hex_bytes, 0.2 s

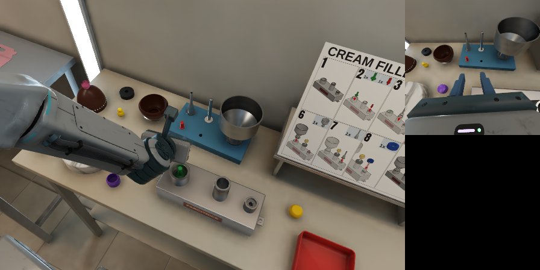R -35 602 424, 19 67 71, 96 1 -27, 35. Camera 765, 5 81 59, 100 -6 0

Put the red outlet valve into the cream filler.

8A777BA3D8287F67DCAD6
